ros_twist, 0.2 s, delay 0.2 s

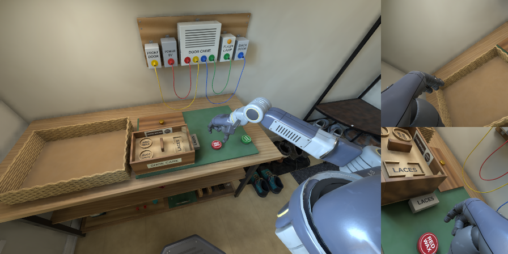R 487 -266 99, 0 1 -100, 87 49 0, 41, tips 15 9 124, 15 85 125, 6 43 74, -10 40 66, -22 40 59. L 470 387 375, 0 0 -100, -100 0 0, 96, tips 15 12 123, 21 -106 124, 4 -106 125, -13 -107 122, -28 -104 102. Base. Head -17 46. Camera 110 -24 607, 66 -20 -72, -29 -96 0

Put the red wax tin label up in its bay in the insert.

right_twist: {linear: {x: -0.001, y: 0.001, z: -0.008}, angular: {x: 0.01, y: 0.01, z: 0.02}}
right_gripper: {position: 0.041}
right_thumb: {thumb_x: 0.000, thumb_y: 0.000, thumb_z: 0.000}
right_index: {index_x: 0.000, index_y: 0.000, index_z: 0.000}
right_middle: {middle_x: 0.000, middle_y: 0.000, middle_z: 0.000}
right_ring: {ring_x: 0.000, ring_y: 0.000, ring_z: 0.000}
right_little: {little_x: 0.004, little_y: -0.005, little_z: 0.004}
left_twist: {linear: {x: 0.002, y: 0.000, z: -0.001}, angular: {x: 0.00, y: 0.00, z: 0.00}}
left_gripper: {position: 0.096}
left_thumb: {thumb_x: 0.000, thumb_y: 0.000, thumb_z: 0.000}
left_index: {index_x: 0.000, index_y: 0.000, index_z: 0.000}
left_middle: {middle_x: 0.000, middle_y: 0.000, middle_z: 0.000}
left_ring: {ring_x: 0.000, ring_y: 0.000, ring_z: 0.000}
left_little: {little_x: 0.000, little_y: 0.000, little_z: 0.000}
cmd_vel: {linear: {x: 0.000, y: 0.000}, angular: {z: 0.00}}
head: {pan: 0.00, tilt: 0.00}
